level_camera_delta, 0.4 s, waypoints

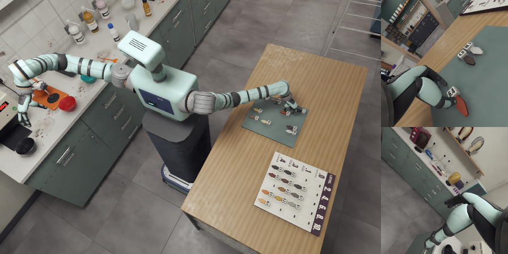R -765 784 554, 0 100 0, -48 0 -88, 81, tips 13 -10 103, 18 89 104, 3 90 105. L 464 1291 816, -5 100 2, -89 -5 46, 19, tips 12 -17 105, 13 -61 106, 6 -36 62. Base. Camera 2213, -10 86 50, 99 12 0

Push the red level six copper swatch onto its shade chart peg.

R500500500 L501515500500500500488t500492500i500511500m500500500 B500500500
